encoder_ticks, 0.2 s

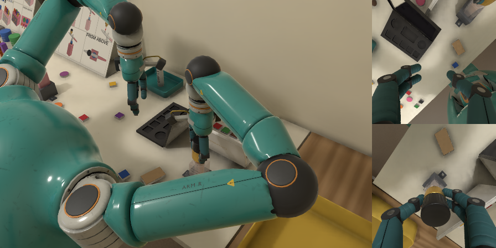R joints -46 135 102 123 -66 92 -161, 373 -185 122, -1 -1 -100, 56 83 -1, 31, tips 0 -24 145, 12 23 146, -12 24 146. L joints 147 53 -73 119 -57 91 -35, 337 20 188, 1 0 -100, -71 -70 -1, 50, tips 0 34 146, 12 -33 147, -12 -33 146. Torso joints 330. Base. Camera -45 -587 731, 51 55 -66, 73 -68 -1
1520,3588,3206,3452,1294,3096,211,31,0,-24,145,12,23,146,-12,24,146,3721,2646,1212,3400,1399,3080,1646,50,0,34,146,12,-33,147,-12,-33,146,330,0,0,2048

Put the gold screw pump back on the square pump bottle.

1511,3587,3191,3464,1278,3077,214,16,0,5,133,12,-1,136,-12,-2,136,3723,2646,1213,3399,1400,3082,1646,50,0,34,146,12,-33,147,-12,-32,146,329,0,0,2048
